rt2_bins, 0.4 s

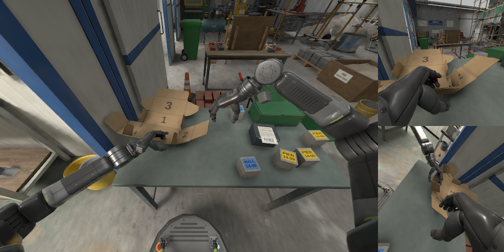R 470 -143 237, -2 -7 -100, 23 97 -7, 62, tips 15 8 124, 21 85 126, 4 86 126, -12 86 121, -28 88 109. L 474 125 70, 22 -64 -73, -96 1 -29, 57, tips 15 -14 124, 21 -100 126, 4 -73 125, -12 -75 122, -28 -90 109. Base. Head 0 45. Camera 94 0 600, 68 0 -73, 0 -100 0

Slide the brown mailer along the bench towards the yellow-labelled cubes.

0 128 128 128 128 128 128 90 128 128 128 128 128 128 128 128 128 128 128 128 128 128 128 128 128 128 128 128 128 126 128 125 128 128 128 128 128 133 128 128 133 128 128 128 128 128 128 128 128 128
